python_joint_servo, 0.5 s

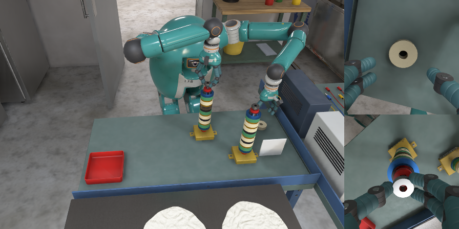R joints 121 54 -65 105 -67 103 -140, 411 -74 306, 0 -1 -100, 75 66 -1, 19, tips 0 -18 145, 12 18 147, -12 19 147. L joints 105 74 -90 112 -85 73 -29, 460 228 84, 0 0 -100, 2 -100 0, 68, tips 0 43 145, 12 -42 147, -12 -42 147. Torso joints 437. Base. Camera 1254 -534 913, -73 26 -64, 34 94 -1
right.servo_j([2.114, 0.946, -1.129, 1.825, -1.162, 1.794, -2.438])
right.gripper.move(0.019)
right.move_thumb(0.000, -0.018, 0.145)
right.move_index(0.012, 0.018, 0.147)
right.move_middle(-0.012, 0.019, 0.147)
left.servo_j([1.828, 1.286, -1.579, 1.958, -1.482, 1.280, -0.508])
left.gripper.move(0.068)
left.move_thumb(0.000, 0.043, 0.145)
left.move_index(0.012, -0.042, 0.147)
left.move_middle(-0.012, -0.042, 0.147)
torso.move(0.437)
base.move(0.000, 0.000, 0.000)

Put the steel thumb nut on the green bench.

right.servo_j([2.129, 0.960, -1.128, 1.784, -1.147, 1.815, -2.481])
right.gripper.move(0.005)
right.move_thumb(0.000, 0.001, 0.136)
right.move_index(0.012, 0.000, 0.140)
right.move_middle(-0.012, 0.002, 0.141)
left.servo_j([1.830, 1.287, -1.578, 1.959, -1.481, 1.281, -0.508])
